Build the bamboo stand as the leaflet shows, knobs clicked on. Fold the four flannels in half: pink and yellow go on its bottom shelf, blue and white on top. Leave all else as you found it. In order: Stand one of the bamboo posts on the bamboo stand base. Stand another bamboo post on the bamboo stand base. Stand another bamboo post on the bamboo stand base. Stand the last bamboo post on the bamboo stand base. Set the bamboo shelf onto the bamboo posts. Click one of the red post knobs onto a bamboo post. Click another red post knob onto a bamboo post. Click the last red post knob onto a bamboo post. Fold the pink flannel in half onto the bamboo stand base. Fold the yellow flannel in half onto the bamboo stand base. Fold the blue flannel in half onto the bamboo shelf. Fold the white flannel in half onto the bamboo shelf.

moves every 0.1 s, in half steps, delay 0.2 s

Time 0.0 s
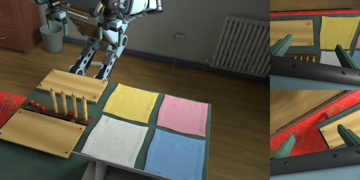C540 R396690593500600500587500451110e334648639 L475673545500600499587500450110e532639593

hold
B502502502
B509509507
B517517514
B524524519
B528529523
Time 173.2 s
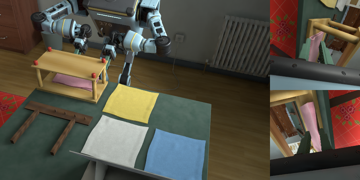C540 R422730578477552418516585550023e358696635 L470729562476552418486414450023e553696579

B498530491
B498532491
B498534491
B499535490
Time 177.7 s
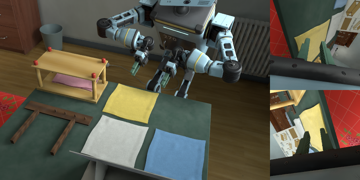C540 R507729552460557428527582550031e460694625 L550729527460557428474418449030e636694525

R482492457526494495500 L489496475522488490500
R482492457526494495503 L488494477524488491504
R480492457526494495500e513472478 L490494478525490489500
R482494457526494495503e515472477 L489494475524490491500
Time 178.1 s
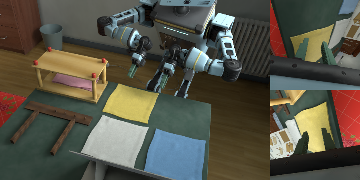C540 R503728543463571439527570566038e462689622 L548728522470571436474430434037e634692524

R482496459526494495500 L488496477524492491500
R481500461526496493500 L486498477524494491505
R482504468526498493500 L485504476524496491500
R481508472526498493505 L483508476526496491500
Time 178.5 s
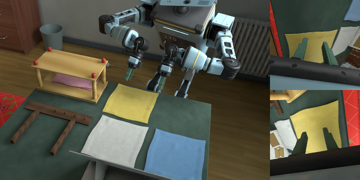C540 R500727533468583453526555580041e466684616 L546727517479584450474446420042e630690525

R481512474526498491500 L483512476526498491500
R483512476526500491500 L481514476526500491505
R483514476526500491500 L481514474526500491500
R483512476526500491505 L481512476524500493500
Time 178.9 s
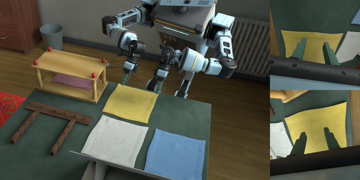C540 R495730526475593473528533590046e473683609 L541729511486594470472467410047e624690525

R481512476526500491500 L481512476524500491500
R482512478524500493500 L483512476526500491504
R484512480522500492500 L484510478524500493500
R485508483520500494500 L486508481518500493500
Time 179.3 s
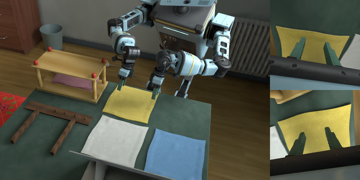C540 R492732521480598490529515595051e484683600 L538732506492599487471485405051e615690528

R490504488513500497500 L491504486511498496500
R493504492508502500503 L495502493507498497500
L498500498504500499500
R498500498500500500500 L498500498
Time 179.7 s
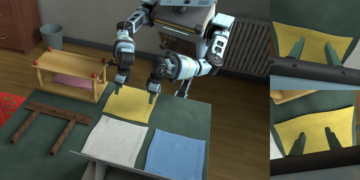C540 R489734518484599504529501596054e497683593 L535734502496600501471500404051e608689530

hold
hold
hold
L500500500
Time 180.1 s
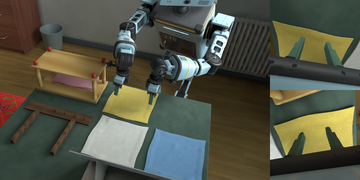C540 R489734518484599504529501596054e498683593 L535734502496600502471500404051e608689530

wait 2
R498508500 L498508502
R496516501 L496516501
R494528501 L493526503e498504502
R490534500 L491534504
R492534498 L491534504498500502500
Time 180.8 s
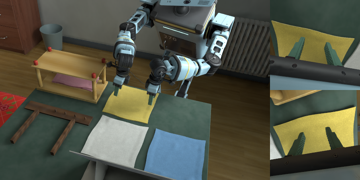C540 R488736518484599504529501596054e497684593 L534736502496600502471500404051e607690530

R494528499 L495528503
R496522499 L498520502
R498516500 L498516500
R500510500 L498512500
